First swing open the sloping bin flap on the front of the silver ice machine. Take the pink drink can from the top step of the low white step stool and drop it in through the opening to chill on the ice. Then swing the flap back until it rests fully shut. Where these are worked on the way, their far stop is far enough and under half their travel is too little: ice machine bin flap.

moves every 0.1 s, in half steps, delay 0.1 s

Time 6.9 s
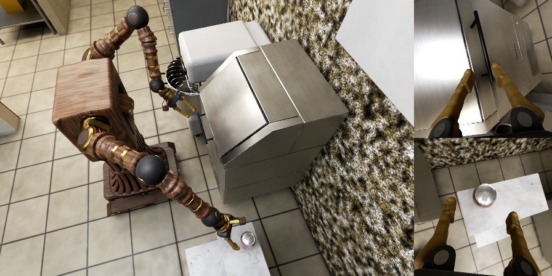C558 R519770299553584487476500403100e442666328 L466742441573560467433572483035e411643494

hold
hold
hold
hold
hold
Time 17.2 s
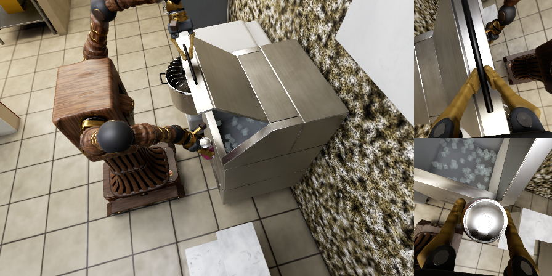C558 R489735389558579520533499406069e424633337 L472650434517586453403506476003e387621475

R592488604513464475500
R602502597513464479500
R604518590510462484500
R603534584505458490500
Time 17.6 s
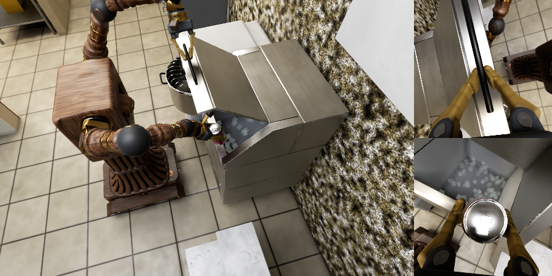C558 R501733405562570535550500413069e435642340 L472650434517586452403506476003e387621475

R593550579499456498500
R581562574497456503500
R563564563493460504500
R544558549493468504500
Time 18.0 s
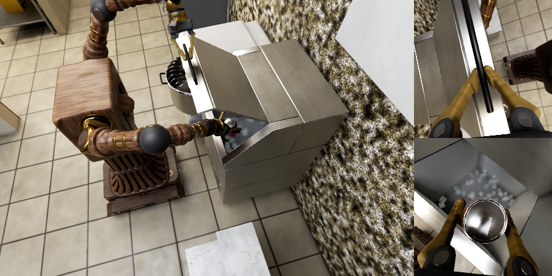C558 R519741421553567552571500429069e446654349 L472650434517586452403506476003e387621475

R526538530495480504500
R510518514496490501500
R501504502498496501500
hold
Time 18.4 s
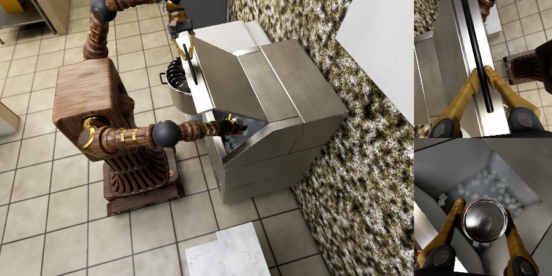C558 R525749427543570557580500440069e451662358 L472650434517586452403506476003e387621475

hold
hold
R506512505496494501500
R515534514495490504500
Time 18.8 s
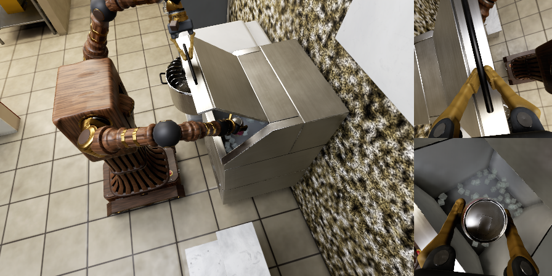C558 R525749428543570557580500440069e452662358 L472650434517586452403506476003e387621475

R522562525490484507500
R524584530488482508500
R518602532486484508500
R512614526486488508500
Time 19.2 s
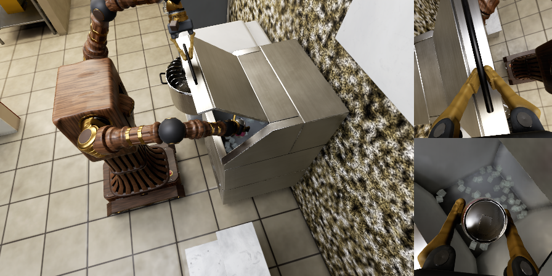C558 R529758431536574557585500447069e455670367 L472650434517586452403506476003e387621475

R506612519487496506500
R499604511489500505500
R493580506490504503500
R490560501494504502531
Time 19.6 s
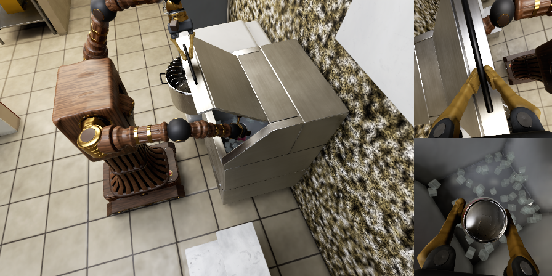C558 R532777435529580553587501451069e457687378 L472650434517586452403506476003e387621475

R489532499
hold
R488502495498502501500
hold
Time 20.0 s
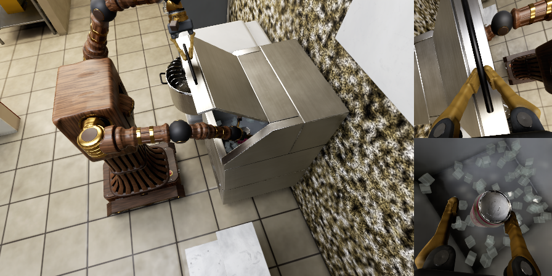C558 R532785436529581551586500450099e456695382 L472650434517586452403506476003e387621475

R490496495
hold
hold
hold
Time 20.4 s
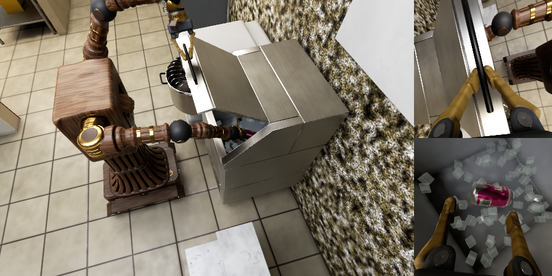C558 R532785436529582550586500449100e456695382 L472650434517586452403506476003e387621475

hold
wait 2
R488492495
hold
hold
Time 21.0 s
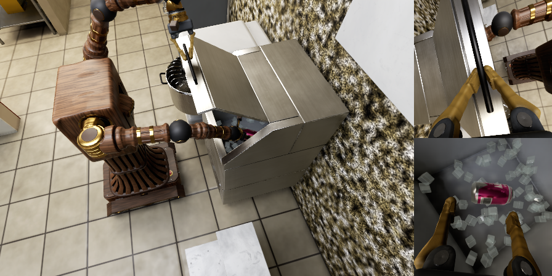C558 R532785436529582550586500449100e456695382 L472650434517586452403506476003e387621475

R491494497
R491494497
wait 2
R489474491501500498500
R488448487501500496500
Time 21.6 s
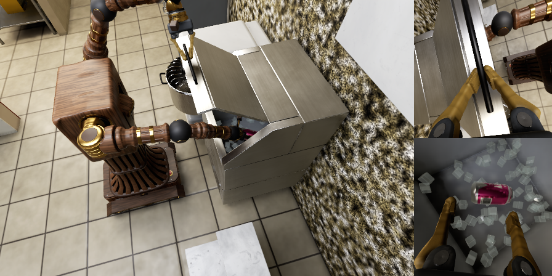C558 R532785436529582550586500449100e456695382 L472650434517586452403506476003e387621475

R488412483502500491500e503444489
R490386480500498487500e497420484
R491368476499498484500
R485362471498500480500
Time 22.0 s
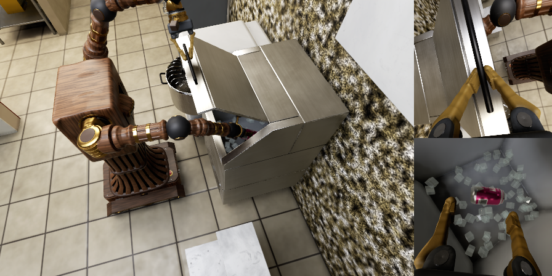C558 R531772434533580551586496450100e456683378 L472650434517586452403506476003e387621475

R463372459497508478500
R436390446496518478500
R408420436497526484500
R389450429497532490500
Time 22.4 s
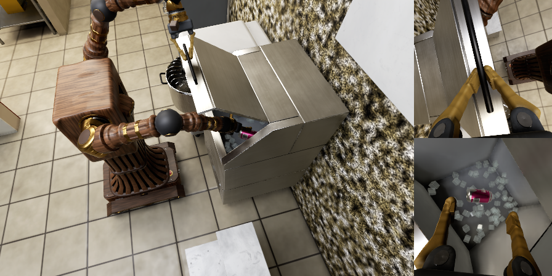C558 R526752427545576548583485446100e452661369 L472650434517586452403506476003e387621475

R376476422499536496500
R371496420499538498500e474468443 L486496502499500498516
R371510418502538499500 L479508500498500501500
R373520419504538499500 L470528497497500503500
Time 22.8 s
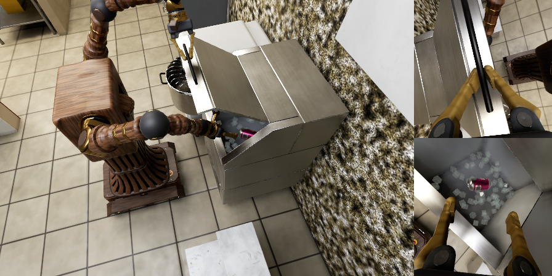C558 R508748415556574538570483431100e444648357 L472649434517586452403506476012e387621475

R379534417504540499500 L462562491497500509500
R383544416505538496500 L452586487497500511500
R387554415504538493500 L443606486497500511500
R395564415505536490500 L442620486498500509500
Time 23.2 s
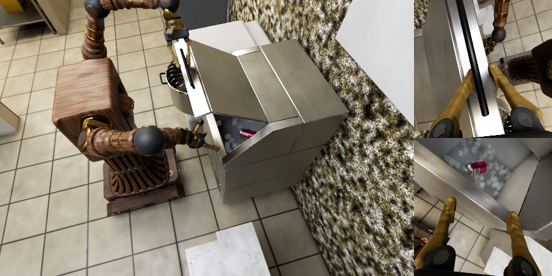C558 R489753402564572527554484417100e442650344 L466659433514586451403501476022e382618476

R408574417506536484500e537618462 L446630487
R424580421504532480500e538632474 L450634488
R444576431502526479500e534628490 L459636489501500498500
R461564447501520481500 L467638493503500495500
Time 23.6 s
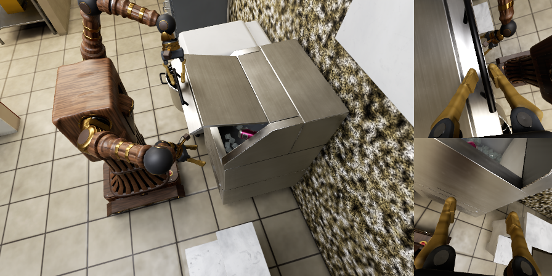C558 R475765389574566516536482408100e446666336 L458680430511586450403499476022e377616477

R478542467500512485500 L478642496503500489500
L487642500504500484500
L498642501506500477500
L509640503506500473500
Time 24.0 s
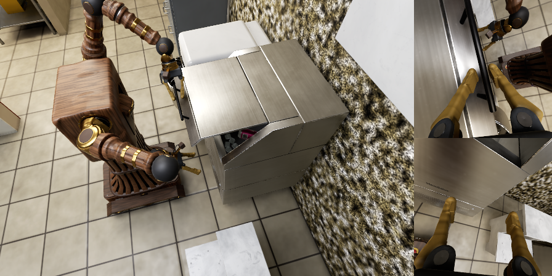C558 R471772384579560511528480406100e450680336 L455703430516586451403505476022e380617478

L521640506509500468500
L532638509510500464500
L543632512511498459500
L552626512511498455500
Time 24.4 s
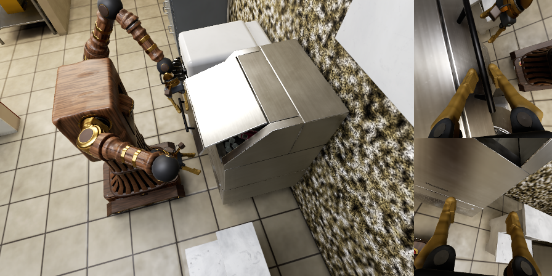C558 R471772384579560511528480406100e450681336 L459725431531584455405522477022e391623482

L558616514511498453500e617620548
L561606515512498450500
L563592516512498450500
L563578514511500453500
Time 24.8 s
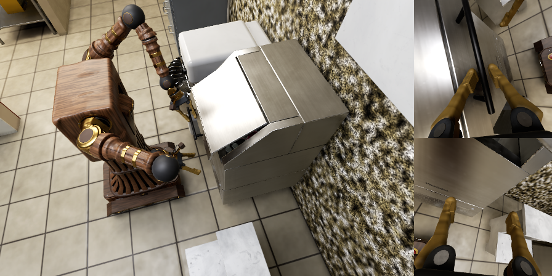C558 R471772384579560511528480406100e450681336 L469744433551576461414547479022e408639489

L557562514510500457500
L548548513508500464500
L536534510506498471500
L528524508504498480500
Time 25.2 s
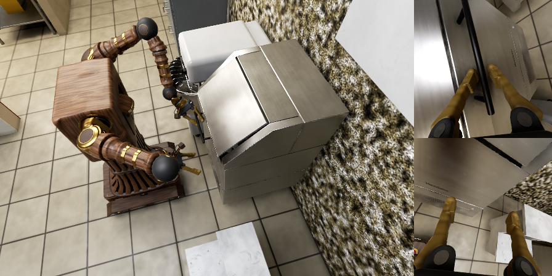C558 R471772384579560511528480406100e450681336 L477755435567565464427566482021e418655492

L523520506502498487500
L520518504502500491500
hold
hold
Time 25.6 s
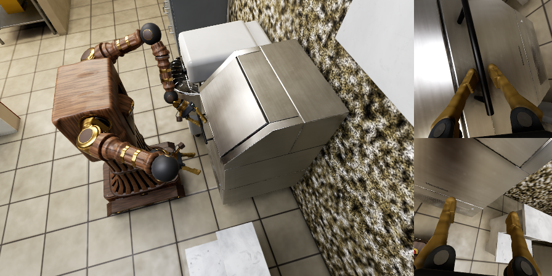C558 R471772384579560511528480406100e450681336 L480758436572560466432572483021e421661493

L511508503
hold
hold
hold
hold
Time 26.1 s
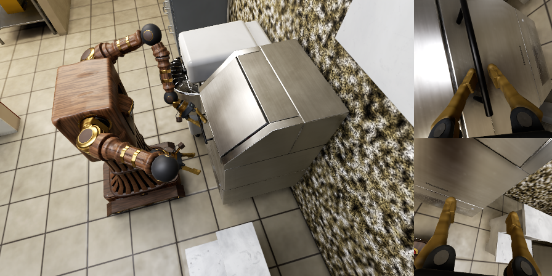C558 R471772384579560511528480406100e450681336 L480758436573559465434573483021e422662493

hold
R500504500
R502504499
hold
hold
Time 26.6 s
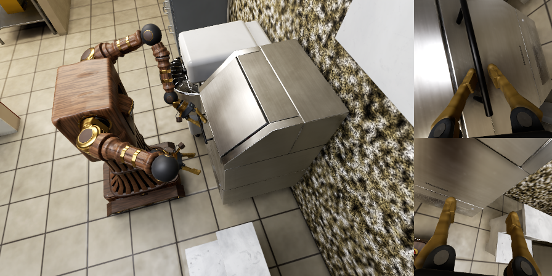C558 R472772384579560511528480406100e450681336 L480758436573559465434573484021e422662493

hold
L497494511
L480480518
L459460529
L435440532
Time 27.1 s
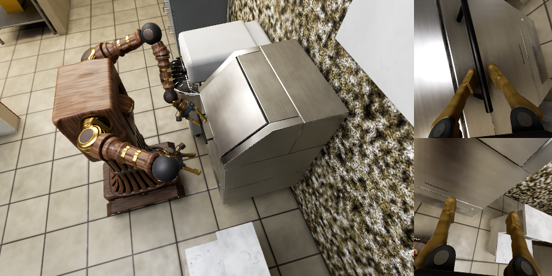C558 R472773384579560511528480406100e450681336 L480757438573559466433573483022e421661494

L420430533
L417424536501500502540e455430539
L417420536501500502540e448428536
L422420532500500500540e444430536
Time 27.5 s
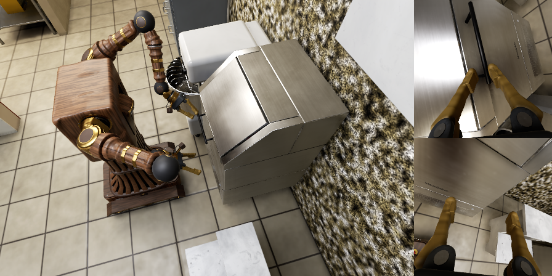C558 R472772384579560511528480406100e450681336 L468746443573560466433572483026e415651500

L433430527500500500540
L446446521500500500540
L464464513500500500528
hold
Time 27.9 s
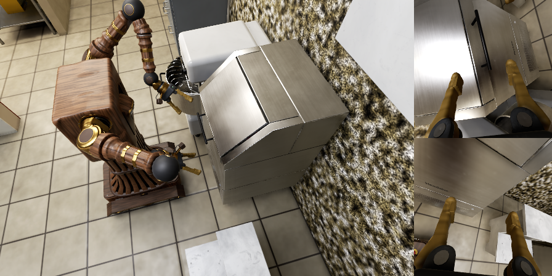C558 R472772384579560511528480406100e450681336 L458736448573560466433572483096e406639504

hold
hold
hold
hold
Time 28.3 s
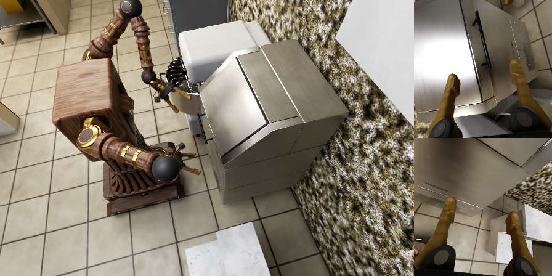C558 R472773384579560511528480406100e450681336 L457734448573560466433572483100e403637505

hold
hold
hold
hold
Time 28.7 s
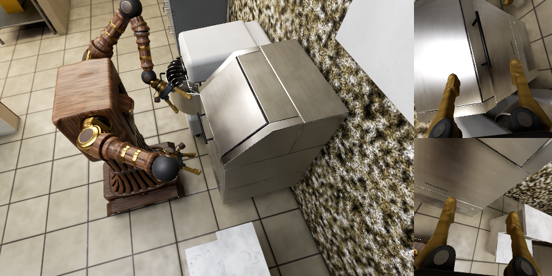C558 R472772384579560511528480406100e450681336 L457734448573560466433572483100e403637505

hold
hold
hold
hold
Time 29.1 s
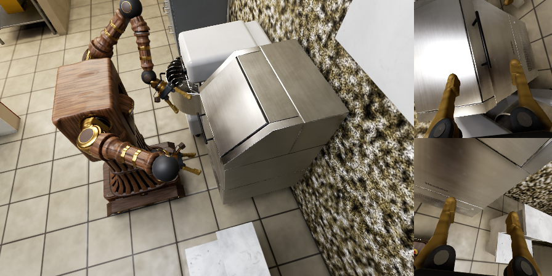C558 R472772384579560511528480406100e450681336 L457734448573560466433572483100e403637505

done
